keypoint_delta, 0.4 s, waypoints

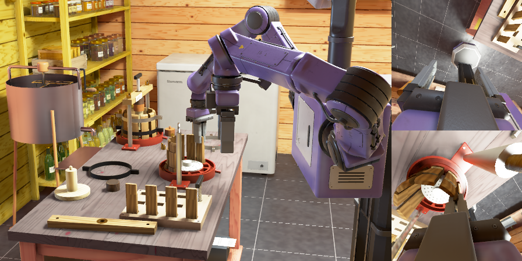R 17 595 1889, 1 100 0, 73 -1 68, 10. L 69 371 1169, 0 100 0, -1 0 100, 94. Base. Camera 712, 0 28 96, 100 0 0

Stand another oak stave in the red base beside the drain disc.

R500501500484500486515500514 L500500500 B500500500
